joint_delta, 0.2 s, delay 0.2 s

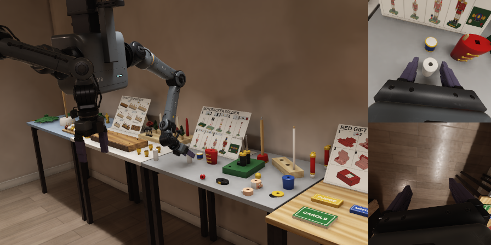R joints -28 110 14 125 -68 6 134, 349 -417 1160, 0 0 -100, 0 100 0, 94. L joints 25 62 -112 97 15 -82 -23, 171 513 833, 23 73 -64, 96 -29 0, 56. Torso joints 611. Base. Camera 1230 -1268 1532, -50 83 -23, 86 50 -7

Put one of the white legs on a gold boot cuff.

L500500500500500500500444 B500500500
